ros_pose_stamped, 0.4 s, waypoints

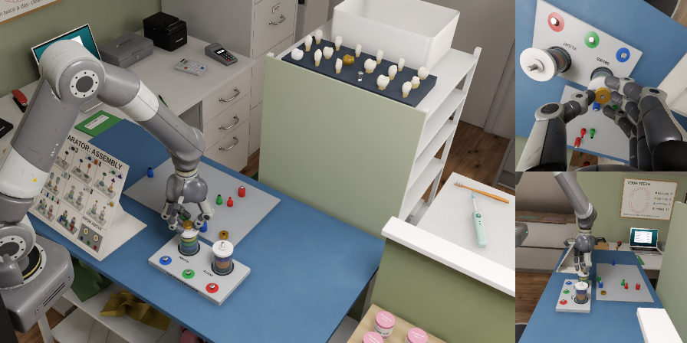R 489 -200 130, 0 0 -100, -22 98 0, 24, tips 0 -22 175, 30 14 175, 0 26 178, -30 15 175. Base. Camera -502 -842 1274, 71 31 -63, 44 -90 4
pose: {position: {x: 0.4886, y: -0.2001, z: 0.1301}, orientation: {x: -0.109, y: 0.994, z: 0.000, w: 0.002}}
gripper: {position: 0.0243}
thumb: {thumb_x: 0.0000, thumb_y: -0.0218, thumb_z: 0.1749}
index: {index_x: 0.0303, index_y: 0.0140, index_z: 0.1749}
middle: {middle_x: 0.0000, middle_y: 0.0258, middle_z: 0.1784}
ring: {ring_x: -0.0303, ring_y: 0.0149, ring_z: 0.1752}
base: {forward: 0.0000, left: 0.0000, turn_left: 0.000}

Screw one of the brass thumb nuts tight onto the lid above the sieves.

pose: {position: {x: 0.4876, y: -0.1980, z: 0.1307}, orientation: {x: 0.299, y: 0.954, z: 0.000, w: 0.002}}
gripper: {position: 0.0095}
thumb: {thumb_x: 0.0000, thumb_y: -0.0066, thumb_z: 0.1689}
index: {index_x: 0.0303, index_y: 0.0128, index_z: 0.1751}
middle: {middle_x: 0.0000, middle_y: 0.0108, middle_z: 0.1744}
ring: {ring_x: -0.0303, ring_y: 0.0139, ring_z: 0.1751}
base: {forward: 0.0000, left: -0.0001, turn_left: 0.001}
